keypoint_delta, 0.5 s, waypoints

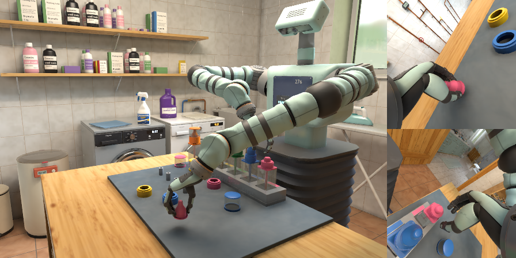R 219 240 887, 0 100 0, 66 0 -75, 32, tips 12 17 104, 18 63 105, 3 62 105. L -34 363 703, 0 100 0, 99 0 15, 23, tips 13 -21 104, 18 -57 105, 3 -57 105. Base. Camera 1284, 0 19 98, 100 0 0

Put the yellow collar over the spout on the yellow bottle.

R391511506503500539496499460t501484500i499515500m500516500 L558449540487501487517501512t502482495i499510497m501506498 B500500500
